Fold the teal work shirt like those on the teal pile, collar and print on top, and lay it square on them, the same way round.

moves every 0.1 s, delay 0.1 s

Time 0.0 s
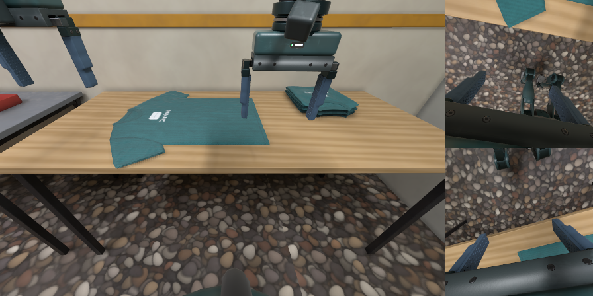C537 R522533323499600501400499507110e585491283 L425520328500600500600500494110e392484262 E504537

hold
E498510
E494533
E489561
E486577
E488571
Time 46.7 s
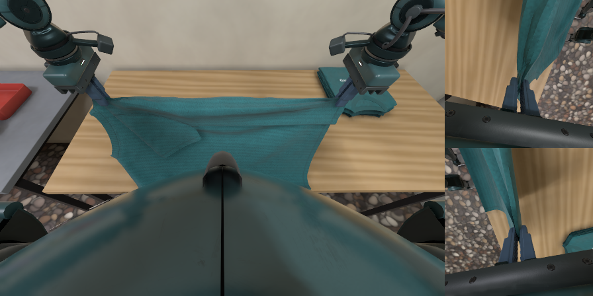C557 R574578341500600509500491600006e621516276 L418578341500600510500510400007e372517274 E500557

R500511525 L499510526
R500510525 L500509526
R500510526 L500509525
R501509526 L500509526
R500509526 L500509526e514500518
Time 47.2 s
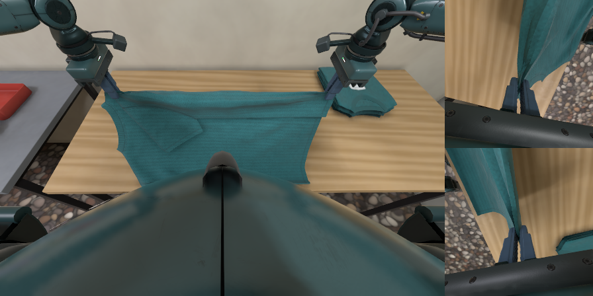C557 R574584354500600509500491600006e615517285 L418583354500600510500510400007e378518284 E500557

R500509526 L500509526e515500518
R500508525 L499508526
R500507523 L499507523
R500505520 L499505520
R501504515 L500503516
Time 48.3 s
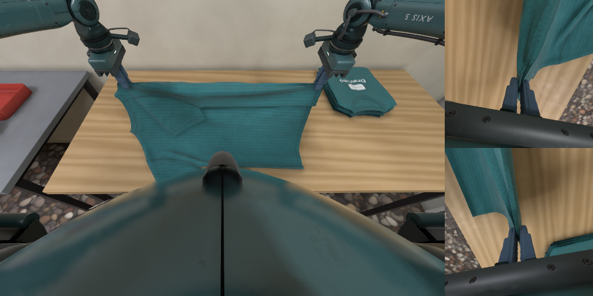C557 R574589371500600510500490600006e604521298 L418589371500599510500510401007e389521297 E500557

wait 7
Re500500499 L500499500e500500499
Re500502499 Le500502499
R500499500e500504498 Le500504499
Re500506498 Le500506498
Re500509498 Le500509498
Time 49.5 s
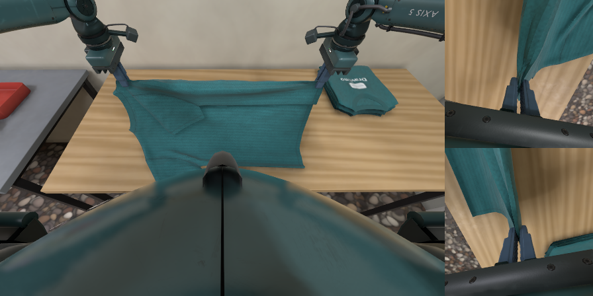C557 R574586371500600510500490600006e604519297 L418586371500599510500510401007e389519297 E500557

Re500510498 L499499500e500510498
Re500511498 Le500510498
Re500510498 Le501511498
Re499511498 Le501512498
Re499512498 Le502512499
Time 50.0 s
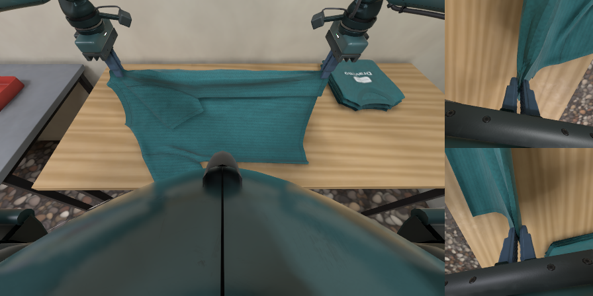C557 R574576371500600510500490600006e604515296 L418576371500599510500510401007e389516296 E500557

Re499513498 Le502512499
Re498512499 Le502512499
Re498512499 Le502513499
Re498512499 Le502513499
Re498512499 Le503512499
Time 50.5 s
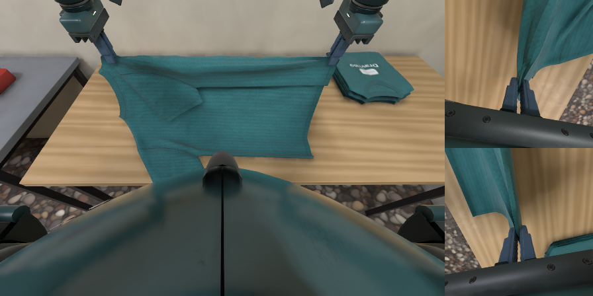C557 R574566370500600510500490600006e603511296 L418566371500599510500510401007e390511295 E500557

Re497512499 L500500500500500501500e503512499
Re497513499 Le504512500
R500500501e497512499 Le503512500
Re497510500 L500500500e503510500
Re498507499 Le502507500
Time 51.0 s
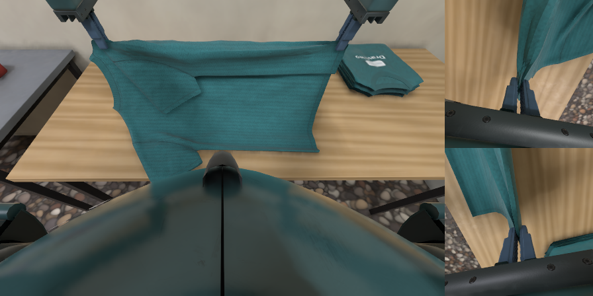C557 R574557371500600510500490600006e602507296 L418556371500599510500510401007e391508295 E500557

L500501500
Re500502499 Le501502500
R501501499
hold
hold
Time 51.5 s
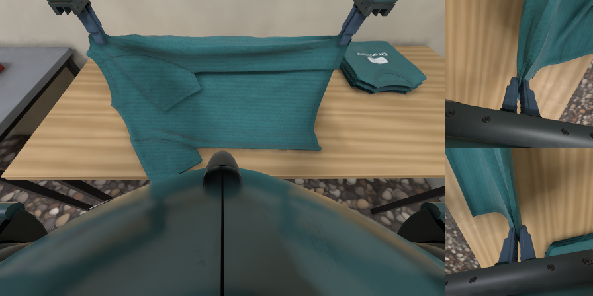C557 R574554370500600510500490600006e601507296 L418554371500599510500510401007e392507295 E500557

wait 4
R500500500
hold
R500500498 L499500498 B502500500
R500500496 L500500496 B503500500
R500500495 L500500495 B505500500
R500500494 L500500493 B507500500
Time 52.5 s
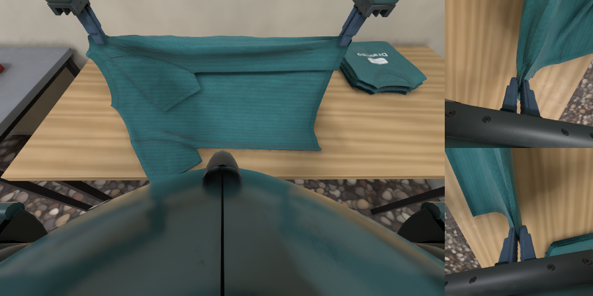C557 R574554370500600510500490600006e602507295 L418554370500599510500510401007e391507295 E500557

R501500492 L499499491 B509500500
R501500490 L500500490 B510500500
R500500488 L500500489 B511500500
R500500487 L500500487 B513500500
R500500486 L500500486 B514500500
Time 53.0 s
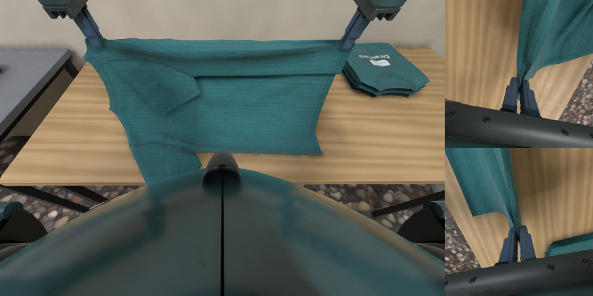C557 R574554365500600510500490600006e605507292 L418554365500599510500510401007e388508291 E500557

R500500486 L500500485 B515500499
R500500484 L500500484 B515500499
R501499483 L500500483e491498488 B516500500
R500500483 L500500483 B517500500
R500500483 L500500483 B518500500
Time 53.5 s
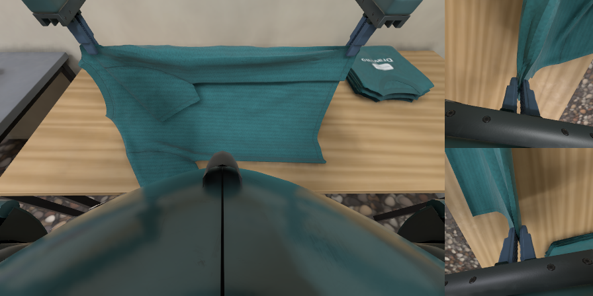C557 R575554357500600510500490600006e610507286 L418554357499599510500510401007e383508286 E500557

R500500484 L500501483 B517500500
R501499483e508499488 L500500483 B517501500
R500500483e508499488 L499499483 B517501500
R500500484 L500500484 B516500499
R500500485 L500500485 B515500499
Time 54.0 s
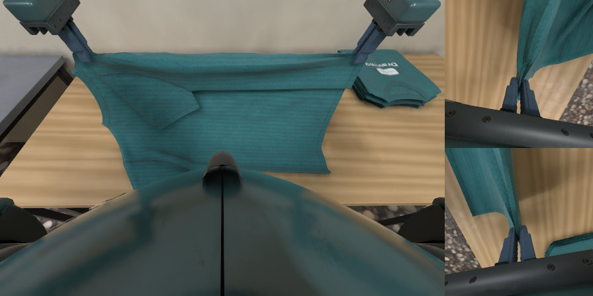C557 R575554348500599510500490599006e615507280 L418553349499599511500511401007e378508280 E500557

R501500485 L501499485 B515500500
R500499486 L500499485 B514500500
R500500488 L499501488 B512500500
R501500488 L500500489 B511500500
R500500489 L500500490 B510500500
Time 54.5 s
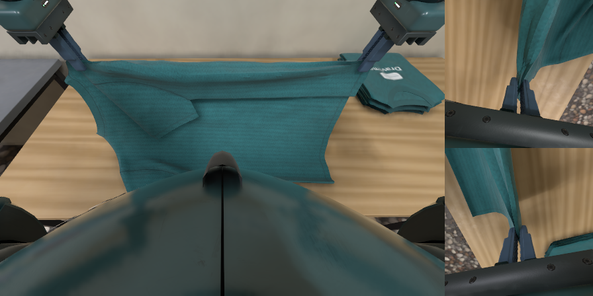C557 R575554341500600510500490600006e619509275 L418554341499599510500511401007e375510275 E500557

R500500492 L500500491 B509500500
R500500494 L500500493 B507500500
R500499495 L500499495 B505500500
L500500497
hold
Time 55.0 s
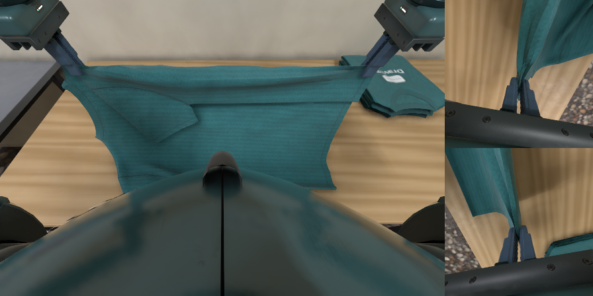C557 R575554337500600510500490600006e620510273 L418554337499599510500510401007e373511273 E500557

R500500499
hold
hold
hold
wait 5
R500504503 L500504503
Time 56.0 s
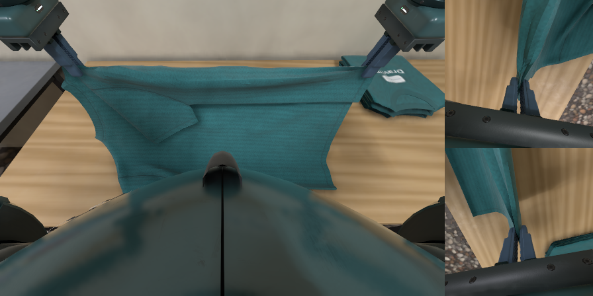C557 R575554337500600510500490600006e620510273 L418554337499599510500510401007e373511273 E500557

R500509507 L500509506
R500514511499500500500 L499514510499500500500
R499517513 L499517512
R499519514499500500500 L499519514499500500500
R499519514 L499519514499500500500
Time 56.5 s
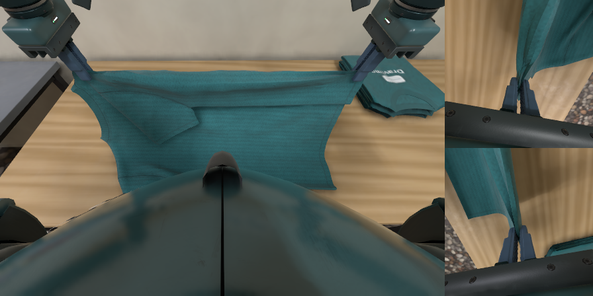C557 R574560341500600509500491600006e619511276 L418560341499600509500509400007e374512275 E500557

R500518514499499500500 L500519514499500500500
R500518515 L500519513499500500500
R500518515499500500500 L500519513
R499519514 L499518514499500500500
R500519514 L499518514e507502511
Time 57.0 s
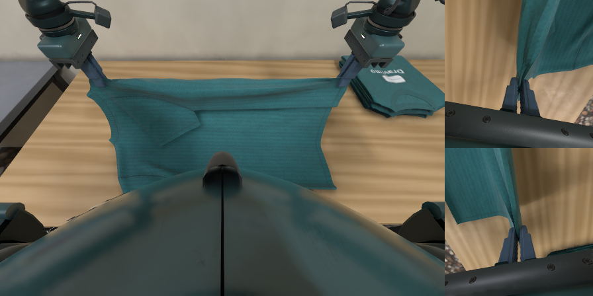C557 R574570349500600507500493600006e616513282 L418570348500600507500507400007e377515281 E500557

R500518514499500500500 L499518514499500500500e507501510
R500518514 L500518514
R500518515499500500495 L500519514499500500500
R500518515 L500519514499500500500
R500518515e490503512 L500518514
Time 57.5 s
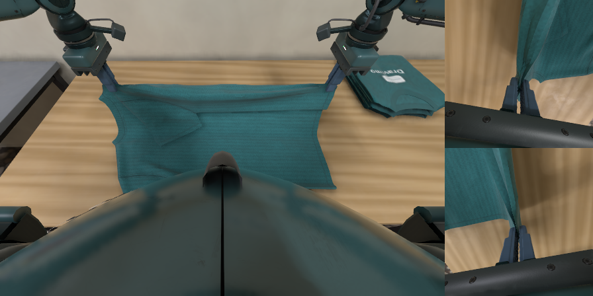C557 R574581357500600505500495600005e611517290 L418581356500600505500505400007e381517288 E500557

R500518514499500500500 L500518514499500500500
R500518514 L499518515
R500518514499500500500 L500518515499500500500
R500518514 L500518514499500500500
R500518515499500500500 L500518515
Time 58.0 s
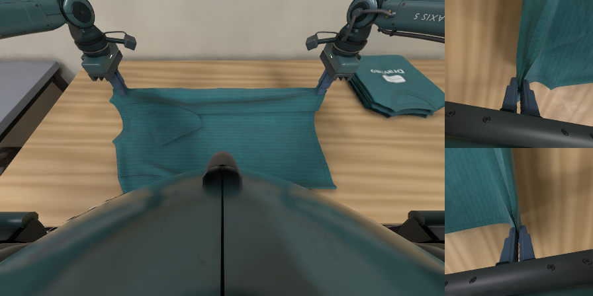C557 R574589364500600503500497600005e606519295 L418589363500600503500503400007e386521294 E500557

R500518515 L499518515499500500500
R500518515498500500500 L500518515e515506514
R500518514 L500518515499500501500e516508514
R500518515 L500517516e516509513
R500518515499500500500 L499518515499500500500
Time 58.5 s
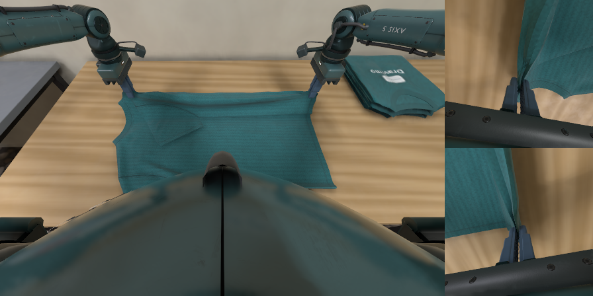C557 R574599372500600501500499600005e599525302 L418599371500600501500501400007e393526301 E500557

R500518515 L499517515
R500518515 L500518516
R500517516 L500517516
R500517516 L500517516
R500515514 L500515515
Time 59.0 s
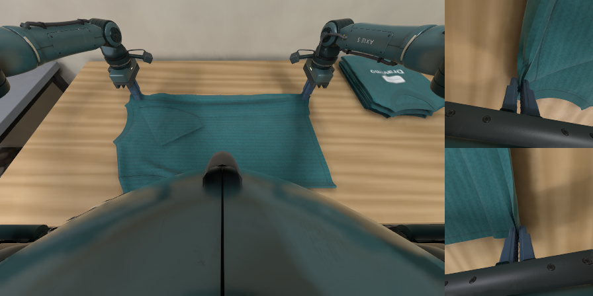C557 R574608380499600500500500600005e590533309 L418608379500600500500500400007e402533307 E500557

R500513512 L500513513
R500509509 L500509509
R500507507 L500506506
L500503504
R500502501 L500501502
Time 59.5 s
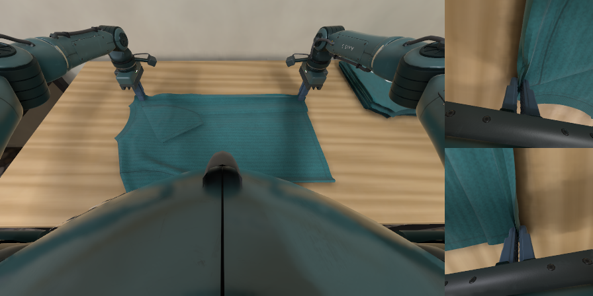C557 R574614385499600500500500600005e579540313 L418614384500600500500500400007e412540312 E500557

hold
hold
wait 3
R500500501500500499515 L499500501500500500513
R500499502500499499531 L499499502500500501529
R500499503 L500499503
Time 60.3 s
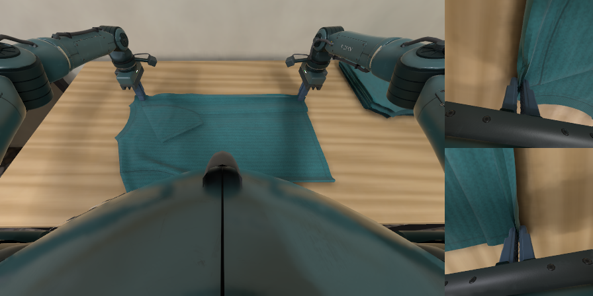C557 R574614385500600500500500600009e579540313 L418614384500600500500500400010e412540312 E500557

R500498504500500500534 L500498504500500500534
R499497505 L501497505
R499495505500500500524 L500495505500500500524
R500493504 L500493504
R500490503 L500490503
